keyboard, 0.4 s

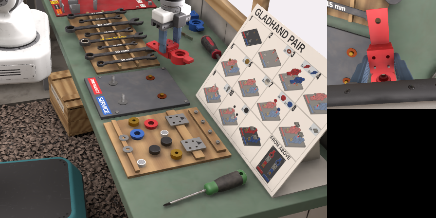R 55 688 1318, 0 100 0, 74 0 67, 42. Base. Camera 775, 3 57 82, 100 -5 0

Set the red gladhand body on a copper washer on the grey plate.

> a43 s34 q31 x13
